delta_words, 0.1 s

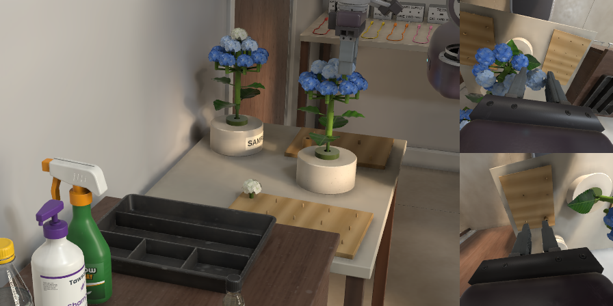R 307 467 1845, 1 100 0, -30 0 -95, 25. L 259 413 1555, -1 100 0, -31 0 -95, 39. Base. Camera 1446, 1 37 93, 100 -2 0

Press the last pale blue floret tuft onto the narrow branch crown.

R right 0 L right 14 up 20 away 44 tipright 1 close 39 B500500500
